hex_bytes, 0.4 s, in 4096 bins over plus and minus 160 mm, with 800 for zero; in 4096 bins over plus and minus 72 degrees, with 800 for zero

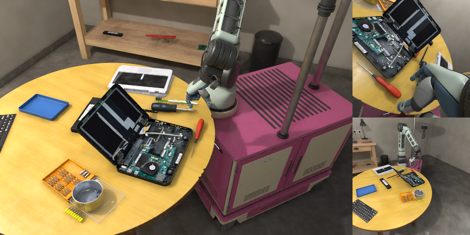R 86 655 820, 26 96 -1, -93 26 27, 37, tips 13 5 105, 13 72 105, 5 37 62, -8 34 56, -18 32 50. Camera 1523, 0 66 75, 100 0 0

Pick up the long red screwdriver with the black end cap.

807889A088007CE7E8B3380082C8018007D18018008008008017FD7F47F880D7F7
